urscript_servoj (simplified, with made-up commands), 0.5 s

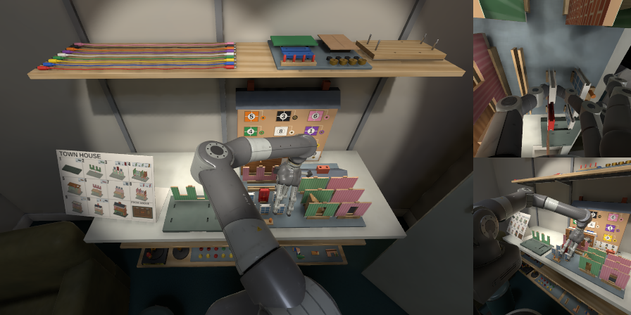R joints -16 80 -73 99 53 102 85, 542 -229 71, -1 22 -98, -96 28 7, 6, tips 0 -16 175, 30 102 173, 0 13 178, -30 102 173. Torso joints 778. Base. Camera 19 132 891, 68 -21 -70, -30 -96 0
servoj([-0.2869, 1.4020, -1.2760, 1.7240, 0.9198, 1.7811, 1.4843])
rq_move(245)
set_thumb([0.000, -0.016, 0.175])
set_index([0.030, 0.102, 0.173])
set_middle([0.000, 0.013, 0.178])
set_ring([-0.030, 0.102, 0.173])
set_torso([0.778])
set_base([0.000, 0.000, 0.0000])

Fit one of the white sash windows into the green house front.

servoj([-0.3306, 1.2478, -1.3694, 1.7301, 0.7214, 1.8820, 1.4979])
rq_move(255)
set_thumb([0.000, -0.002, 0.170])
set_index([0.030, 0.096, 0.176])
set_middle([0.000, -0.009, 0.168])
set_ring([-0.030, 0.095, 0.176])
set_torso([0.776])
set_base([0.000, 0.000, -0.0003])
